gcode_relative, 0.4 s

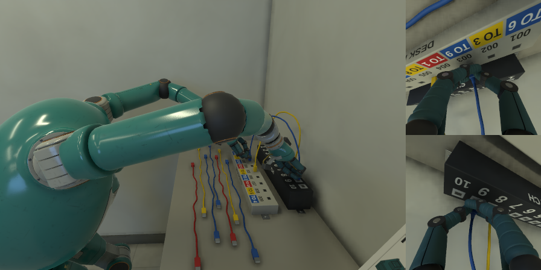R 728 -181 98, 59 -7 -80, -16 97 -20, 0, tips 0 -10 144, 12 -7 141, -12 12 147. L 686 76 65, 58 -24 -78, 62 75 23, 0, tips 0 9 144, 12 5 141, -12 -13 146. Base. Camera 226 -723 479, 29 90 -33, 95 -31 -1

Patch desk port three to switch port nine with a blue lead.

T1 G91 G1 X0.4 Y-0.3 Z-10.3 A-0.2 B-0.1 C0.1 S0.0
T2 G91 G1 X1.1 Y-0.4 Z-10.7 A-0.1 B0.1 C-0.1 S0.0
